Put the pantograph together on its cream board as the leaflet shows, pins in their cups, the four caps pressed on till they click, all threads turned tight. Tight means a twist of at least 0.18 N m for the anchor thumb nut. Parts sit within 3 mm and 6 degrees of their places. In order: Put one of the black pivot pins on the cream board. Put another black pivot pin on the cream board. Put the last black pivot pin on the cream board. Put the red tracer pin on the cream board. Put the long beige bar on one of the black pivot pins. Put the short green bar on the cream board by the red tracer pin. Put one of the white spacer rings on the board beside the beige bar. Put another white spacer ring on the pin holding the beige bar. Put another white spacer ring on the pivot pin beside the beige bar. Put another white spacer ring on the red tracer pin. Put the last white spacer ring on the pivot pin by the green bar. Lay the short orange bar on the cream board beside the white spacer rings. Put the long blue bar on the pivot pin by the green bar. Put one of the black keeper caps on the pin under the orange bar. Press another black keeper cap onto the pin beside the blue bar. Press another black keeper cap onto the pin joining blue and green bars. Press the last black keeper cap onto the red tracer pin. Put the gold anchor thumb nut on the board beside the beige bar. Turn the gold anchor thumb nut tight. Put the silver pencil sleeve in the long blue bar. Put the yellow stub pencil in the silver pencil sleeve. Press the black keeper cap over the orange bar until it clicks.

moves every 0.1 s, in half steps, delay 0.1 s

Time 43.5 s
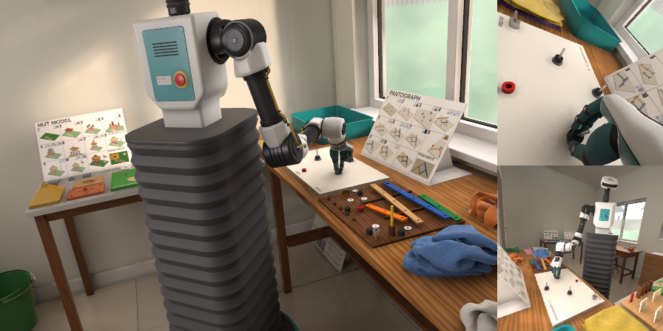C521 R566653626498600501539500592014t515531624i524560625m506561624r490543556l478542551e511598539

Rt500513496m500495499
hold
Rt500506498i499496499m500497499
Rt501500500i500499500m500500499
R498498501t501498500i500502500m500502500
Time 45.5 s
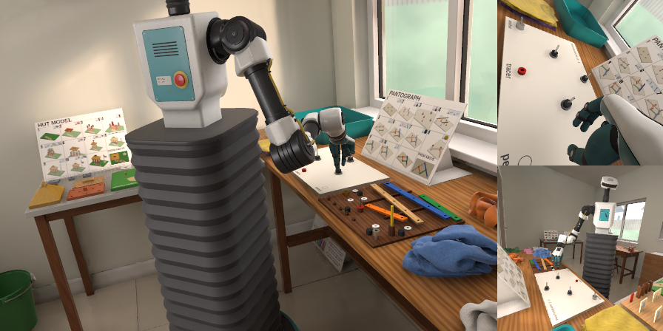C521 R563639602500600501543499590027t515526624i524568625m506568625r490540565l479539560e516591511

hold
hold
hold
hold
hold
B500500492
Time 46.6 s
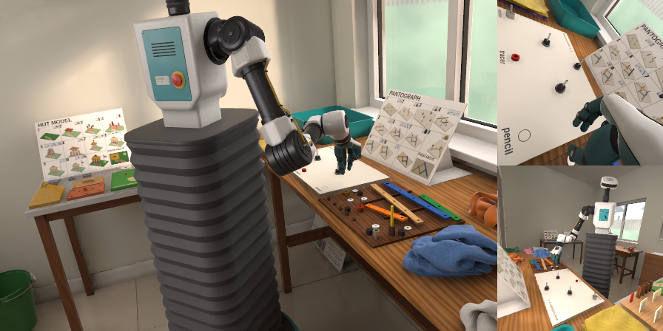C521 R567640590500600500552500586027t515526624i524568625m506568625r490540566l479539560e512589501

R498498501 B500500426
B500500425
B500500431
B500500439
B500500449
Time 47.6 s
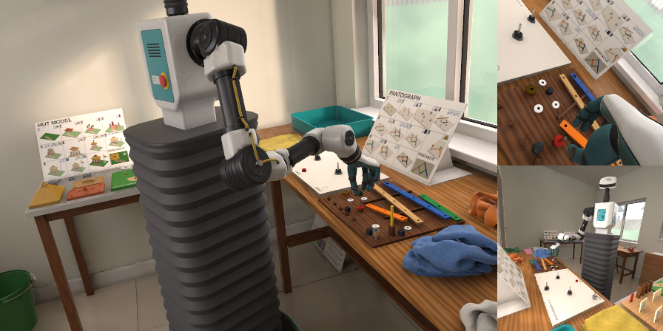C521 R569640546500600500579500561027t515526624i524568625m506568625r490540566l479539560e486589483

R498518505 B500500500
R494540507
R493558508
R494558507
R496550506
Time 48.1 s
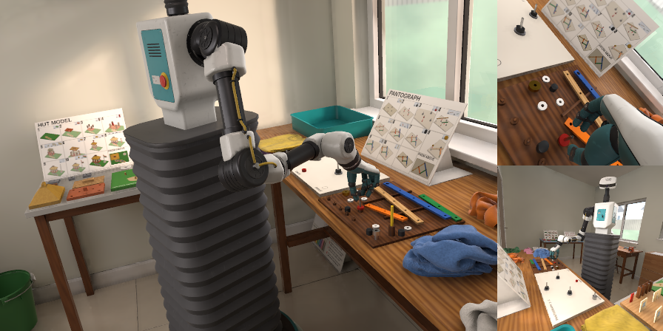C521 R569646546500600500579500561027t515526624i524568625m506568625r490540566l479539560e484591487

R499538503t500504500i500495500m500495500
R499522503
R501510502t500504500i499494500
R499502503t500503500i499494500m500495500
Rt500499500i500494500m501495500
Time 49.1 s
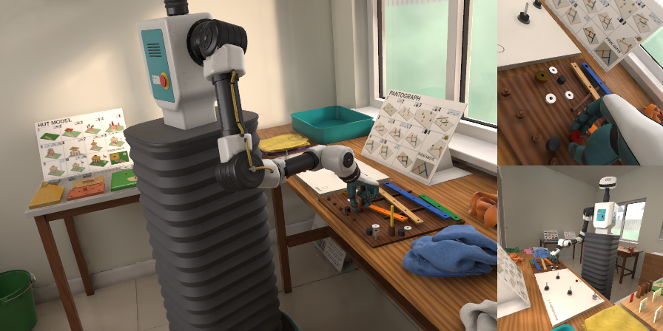C521 R568655547500600500579500561016t515529624i524560625m506561625r490540565l479539559e482593492

R501490502m500496499r500500497
R501476502i499494498r500500497l501501497
R501462506498502501500m500495498
R500450513500506500500t501510497r500500497l500500498
R500456524500508500500r500500497l500500498
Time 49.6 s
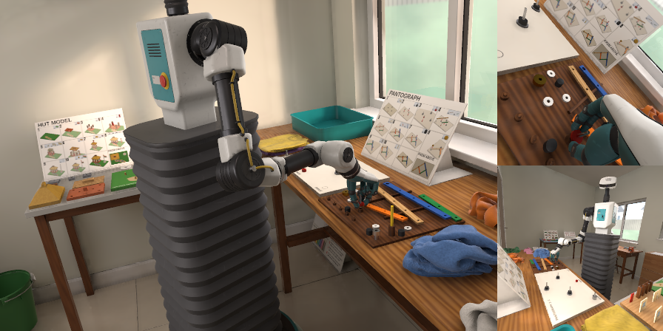C521 R568650547500600500580500560015t515530624i524559625m506560625r490540561l479540555e482593490

R502470537500508500500t502511497l500500498
R502488537i498493498m500495498r500501497l500501498
Rl500501498
Rt501512497
Rr499501499l500501499
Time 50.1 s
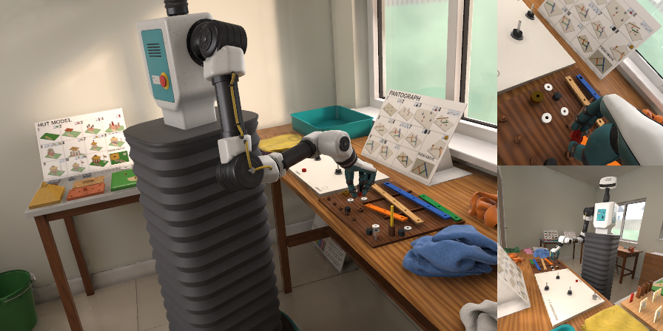C521 R569646553500600500582500557015t515530624i524560626m506560625r490541557l479541552e481596497

hold
Rm500494498r500502499
Rt502513496
Ri499492497 B500500502
B500500510
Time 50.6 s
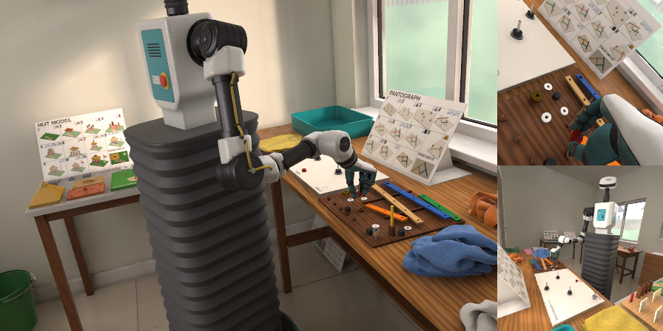C521 R569646553500600500582500557014t515531624i524560626m506560625r490543556l478542551e481596497

B500500521
B500500533
B500500543
B500500553
B500500561
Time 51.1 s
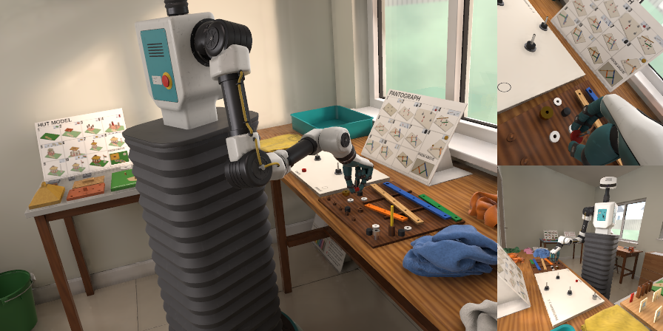C521 R569646568500600500574500567014t515531624i524559625m506560625r490543556l478542551e489596501

B500500569
B500500575
B500500580
B500500582
B500500583
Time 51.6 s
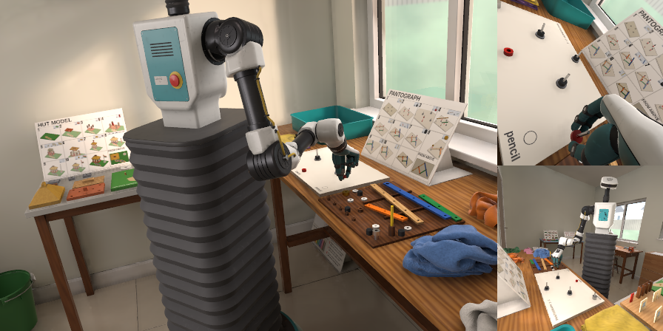C521 R562646599500600500554500584014t515531624i524559625m506560625r490543556l478542551e503596514

B500500582
B500500579
B500500576
B500500569
B500500562
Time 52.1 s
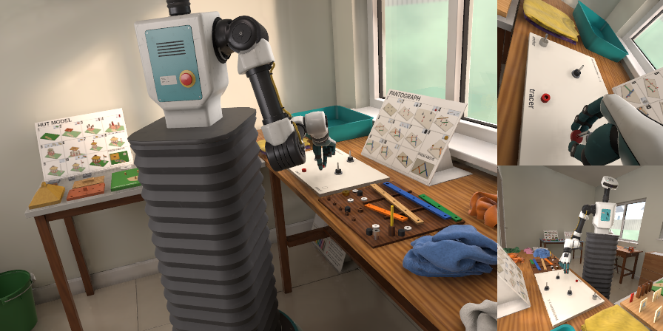C521 R549646626500600500531500595014t515531624i524559625m506560625r490543556l478542551e513596527

B500500554
B500500545
B500500534
B500500522
B500500510
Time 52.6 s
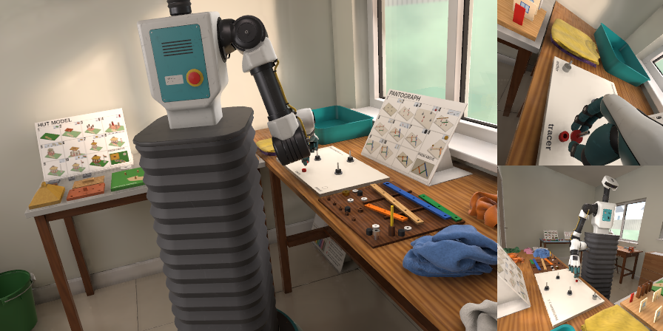C521 R536646641500600500514500599014t515531624i524559625m506560625r490543556l478542551e518596539

hold
hold
R495504498501500497500
R494512496500500496500
R492518497
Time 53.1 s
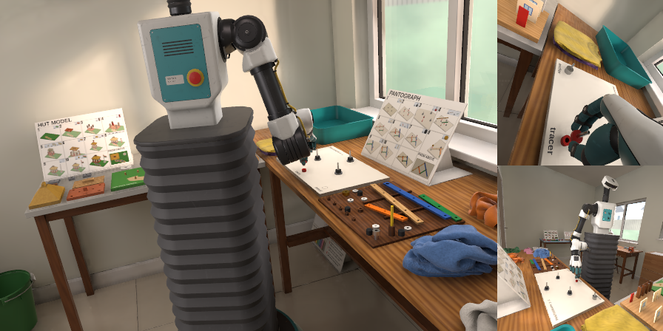C521 R535647642501600500514500599014t515531624i524559625m506560625r490543556l478542551e516596540

R496518500501500497500
R499514503
R499512503
R499512503
R498514501
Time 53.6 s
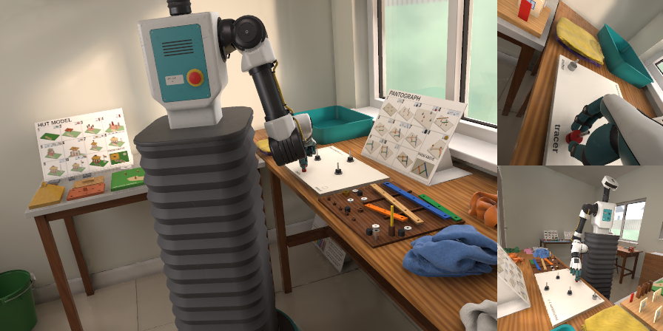C521 R535651642502600501514499599014t515531624i524559625m506560625r490543556l478542551e514597540

R498510501
hold
hold
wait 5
R498496501t501507498i499497499m500497498
Rt499500500i500499500m500499500
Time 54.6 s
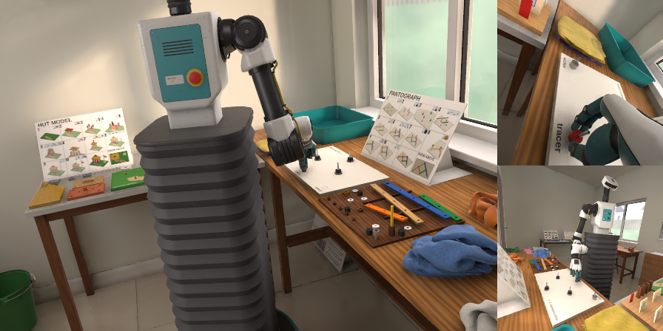C521 R535652642502600501514499599014t515531624i524559625m506560625r490543556l478542551e514597540

R498494501t500498500i500502500m500502500
Rt500496500i500504500m500504500
R498494501t500495500i500508500m500507500r500499502l500499501
R498492501r500497503l500498504
R499480503t500499500i500504500r500498506l500499503
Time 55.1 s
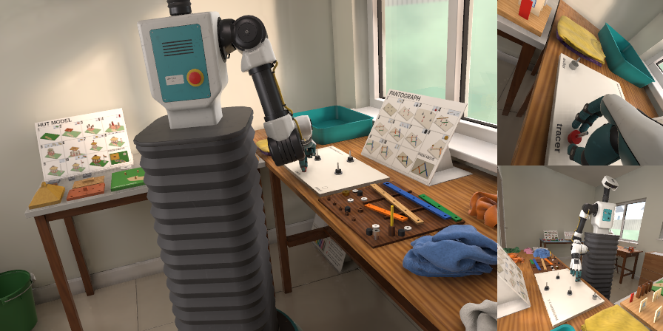C521 R535652642502600501514499599025t515526624i524566626m506566625r490542557l478541552e514597540

R498472501t500501500r500499504l501499505
R498476501
Rr500500502l501499504
Rl500500502
Rr500500502l500500502
Rr500500502
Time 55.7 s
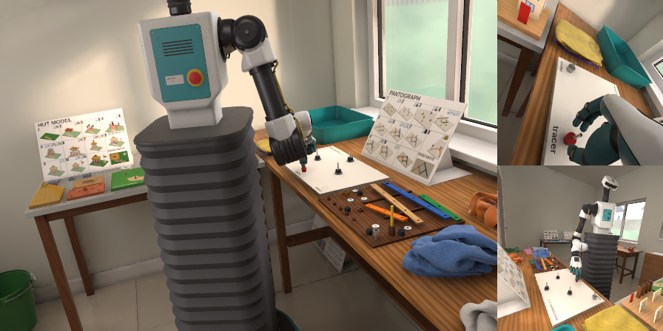C521 R535648642502600501514499599027t515526624i524568625m506568625r490540563l479539559e515596540

Rt500499500i499502500m500499499
Rt500491502i498511502m499491494
Rt500478502i496524502m499481478
Rt500469500i495531499m500477460r500500501
Rt501472497i495526496m500486459
Rt500482496i496515496m500497474
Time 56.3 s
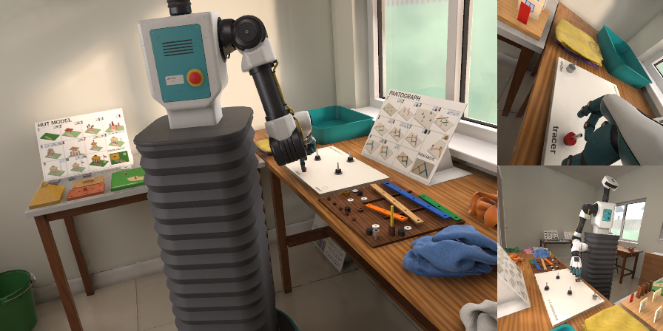C521 R535648642502600501514499599060t515496625i519599626m505543586r491540565l479539559e515596540

Ri496506498m501500489
Rt500496499m501500496
hold
hold
R505484511500502500500t500505501i500498501
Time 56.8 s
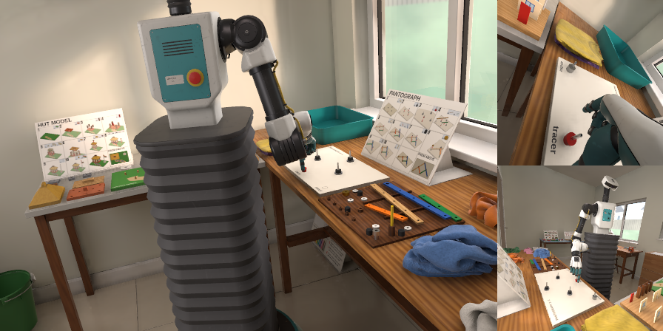C521 R535648642502600501514499599073t515487623i515606624m507544575r491540566l479539559e515596540

R515472526500506500500t500516501i500489502
R529470553500516500500t500516500i500489502
R541484572499528503500t500513496i500487499
R548494588499536503500t500511490i500489493
R549498590499538503500t500511484i500489488
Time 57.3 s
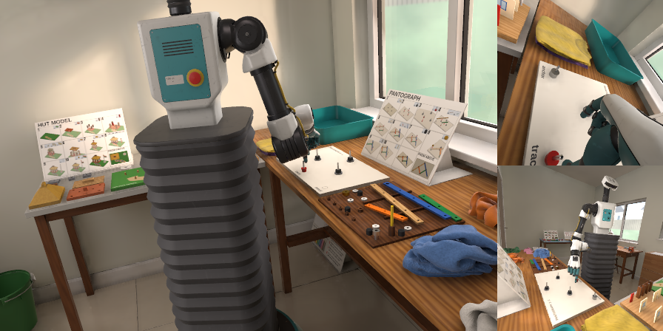C521 R541644652501600500526499597047t516506622i515590625m507544575r491540566l479539559e517597548

R545496581500534500500t501510486i501489484
R535496565500526500500t501511491i501490488
R521496539500516500500t501509497i502490494
Rt500501499i500500498
Rt500503499i500498499m500500498r500500499l500500499
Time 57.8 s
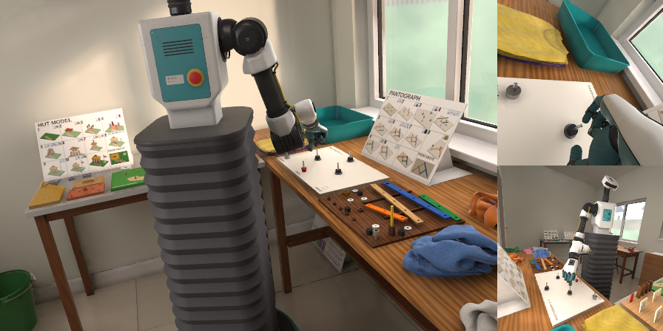C521 R550644667499600500546501589022t517522606i517573608m507544575r491540566l479539559e517597568

R499498498t500501500i500497500m499500500r500500501l500499500
hold
Rt500502501l500500501
Rt500502499i500498499m500500499r499500499l500501500
Rt500499500i500499500m501500500r499500500 B500500497
Rt500502499i500496499m501500499r500500499l501500499 B500500490
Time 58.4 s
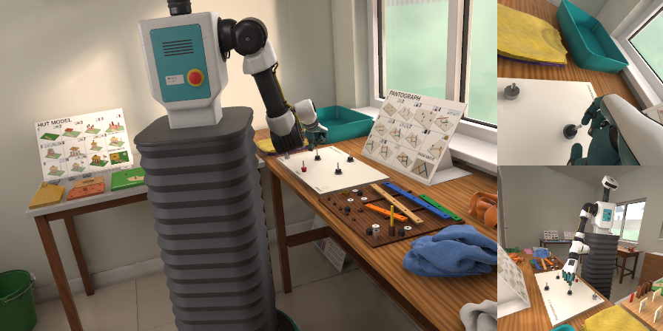C521 R550644667500600500546500589018t517524606i517570607m506544574r490540566l478539560e517597569

Rt500500501i500500501m500500501r500500501l501500500 B500500479
B500500468
B500500458
Ri500501500 B500500448
R497496499 B500500440
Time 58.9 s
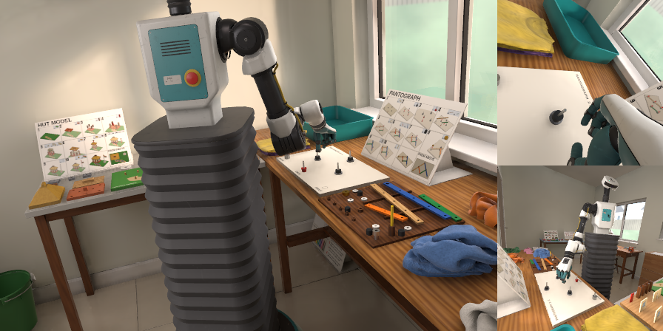C521 R559644658500600500554500584017t517525607i517569608m506544575r490540566l479539559e517597563

B500500433
B500500426
B500500422
B500500419
B500500416
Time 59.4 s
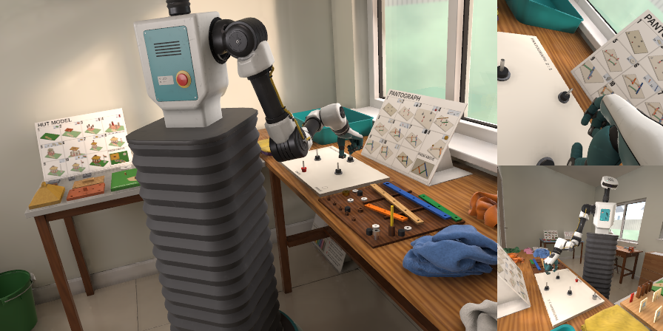C521 R580644629499600500573500569017t517525607i517570608m506544575r490540567l479539559e516597547

B500500416
R498498501499500498500 B500500417
B500500420
B500500423
R498496501 B500500427
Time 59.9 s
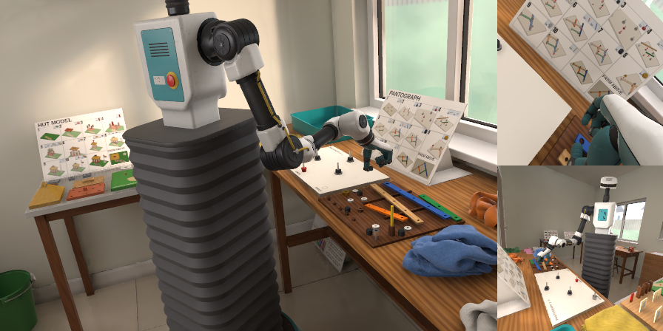C521 R594644588500600500590500544017t517525607i517570608m506544575r490540567l479539559e509597528

B500500434
B500500440
B500500448
B500500458
B500500468
